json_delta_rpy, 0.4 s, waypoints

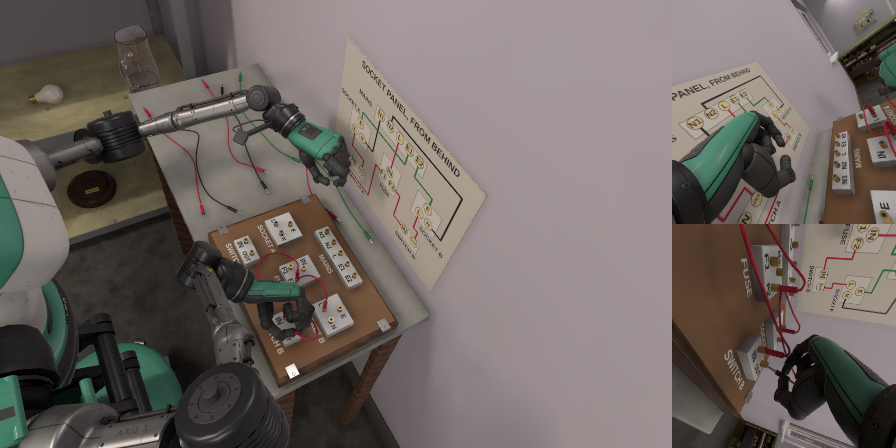R 483 -188 83, 8 -81 -58, 100 9 1, 0, tips 18 37 106, 19 54 108, 6 45 62, -10 43 56, -22 42 50. L 670 37 163, 24 -51 -82, -35 75 -57, 5, tips 18 -32 106, 18 -62 108, 6 -43 74, -10 -40 66, -21 -39 60. Base. Camera 313 -462 900, 35 46 -82, 87 -48 10

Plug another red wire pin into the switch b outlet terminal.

{"right": {"position": {"x": 0.2, "y": 4.9, "z": -5.8}, "rotation": {"roll": 1.3, "pitch": -0.8, "yaw": 0.4}, "thumb": {"thumb_x": 0.0, "thumb_y": 5.0, "thumb_z": -2.1}, "index": {"index_x": 1.0, "index_y": -6.1, "index_z": -4.0}, "ring": {"ring_x": -0.2, "ring_y": -0.2, "ring_z": -0.1}, "little": {"little_x": 0.5, "little_y": -0.4, "little_z": 0.3}}, "left": {"thumb": {"thumb_x": 0.0, "thumb_y": 0.1, "thumb_z": 0.0}, "index": {"index_x": -0.7, "index_y": -0.2, "index_z": 0.1}, "middle": {"middle_x": 0.0, "middle_y": 0.0, "middle_z": -0.1}, "ring": {"ring_x": 0.0, "ring_y": 0.2, "ring_z": -0.4}, "little": {"little_x": 0.5, "little_y": 0.0, "little_z": -0.1}}, "base": {"forward": 0.1, "left": 0.0, "turn_left": 0.0}}
